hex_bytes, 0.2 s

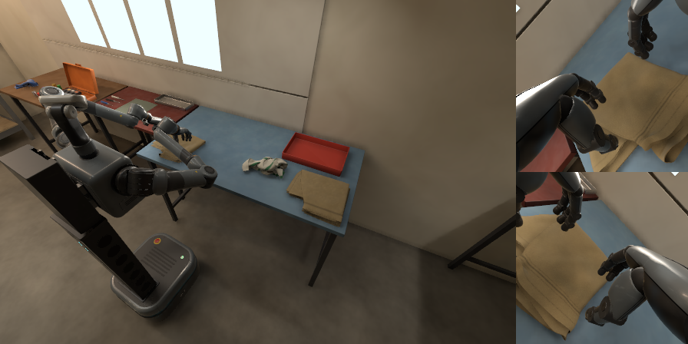R -452 855 1120, -1 100 0, 23 0 97, 61, tips 17 8 123, 27 85 125, 6 85 124, -16 86 121. L -587 856 1204, -2 100 -1, -71 -2 -71, 60, tips 17 -8 123, 27 -86 125, 6 -85 125, -16 -85 121. Base. Camera 965, 1 70 71, 100 -1 0

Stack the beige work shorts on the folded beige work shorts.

7B99407C78447F78545EA8008008008008008008008008008008008007367047C57BF8027A25ED800800800800800800800800800800800800800800800
